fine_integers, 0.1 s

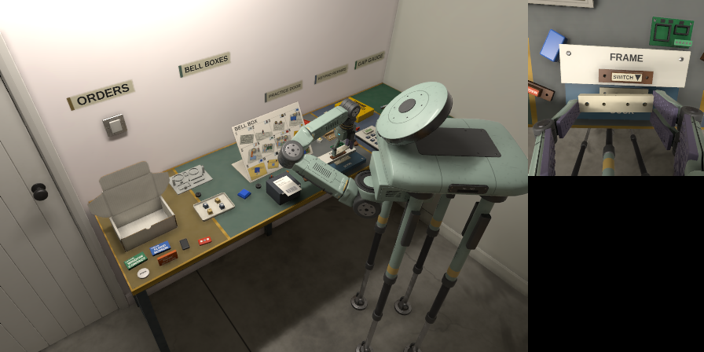R 302 -386 102, 3 -10 -99, -74 -67 5, 92. Base. Camera 525 1126 1221, 8 -75 -65, -100 -9 -2
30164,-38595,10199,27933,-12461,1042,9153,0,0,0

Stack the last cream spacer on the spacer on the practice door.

28711,-39478,7899,28360,-13251,153,8267,-18,1,-2
